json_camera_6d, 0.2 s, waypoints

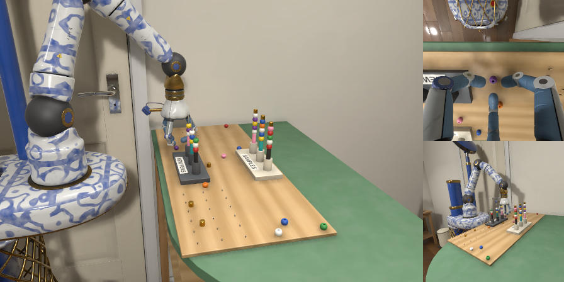R -116 6 1092, -1 93 36, 29 -34 89, 30, tips 0 -23 132, 20 12 132, -19 11 132. Base. Camera 446, 1 -93 -37
{"arm": {"position": [-0.116, 0.006, 1.092], "rotation": [-0.957, -0.116, 0.267, 0.291, -0.344, 0.893], "gripper": 0.030, "thumb": [0.000, -0.023, 0.132], "index": [0.020, 0.012, 0.132], "middle": [-0.019, 0.011, 0.132]}, "base": [0.000, 0.000, 0.000]}

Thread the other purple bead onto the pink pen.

{"arm": {"position": [-0.115, 0.010, 1.092], "rotation": [-0.956, -0.116, 0.268, 0.292, -0.345, 0.892], "gripper": 0.028, "thumb": [0.000, -0.020, 0.132], "index": [0.018, 0.011, 0.132], "middle": [-0.018, 0.010, 0.132]}, "base": [0.000, 0.000, 0.000]}
